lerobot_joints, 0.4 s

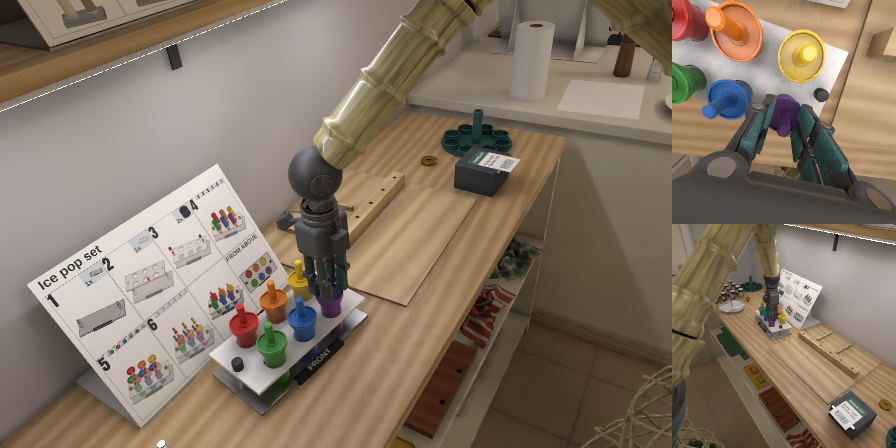R joints 134 -7 24 92 -18 -45 58, 770 53 984, 1 1 -100, -40 -92 -1, 31. Torso joints 649. Base. Camera 493 711 1616, 29 -76 -58, -95 -30 -8
{"j1.pos": 134.1, "j2.pos": -6.8, "j3.pos": 24.0, "j4.pos": 91.5, "j5.pos": -17.8, "j6.pos": -44.5, "j7.pos": 57.9, "grip.pos": 28, "t1.pos": 648.7, "forward.pos": 0.0, "left.pos": 0.0, "turn_left.pos": 0.0}

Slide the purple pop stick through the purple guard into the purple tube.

{"j1.pos": 134.9, "j2.pos": -6.5, "j3.pos": 24.2, "j4.pos": 91.6, "j5.pos": -17.5, "j6.pos": -45.3, "j7.pos": 57.7, "grip.pos": 29, "t1.pos": 648.9, "forward.pos": 0.0, "left.pos": 0.1, "turn_left.pos": 0.0}
